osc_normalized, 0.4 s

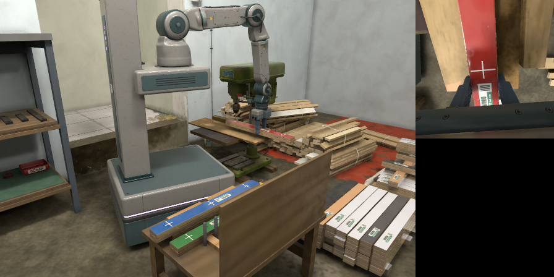R 528 24 339, 0 0 -100, 96 30 0, 40. Base. Camera -356 -1255 831, 39 86 -33, 91 -41 -1

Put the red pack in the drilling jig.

[0.090, 0.168, -0.112, 0.000, 0.000, 0.000, 0.47, 0.000, 0.000, 0.000]
